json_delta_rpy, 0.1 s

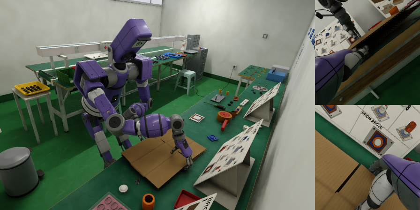R 622 -41 839, -27 -1 -96, 96 3 -27, 90, tips 15 -6 124, 21 100 125, 4 99 125, -13 100 121. L 339 -15 757, 36 -3 -93, -93 9 -36, 29, tips 55 -103 75, 27 -143 98, 4 -153 103, -18 -144 99. Base. Camera 933 -704 1522, -53 71 -46, 77 63 8

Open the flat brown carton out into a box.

{"right": {"position": {"x": 0.4, "y": 1.8, "z": 16.0}, "rotation": {"roll": 0.0, "pitch": -1.7, "yaw": -1.6}, "grip": 0.91}, "left": {"position": {"x": -0.6, "y": 0.5, "z": -0.3}, "rotation": {"roll": 0.0, "pitch": 0.5, "yaw": -0.5}, "grip": 0.30, "ring": {"ring_x": 0.2, "ring_y": 1.3, "ring_z": 1.0}}}
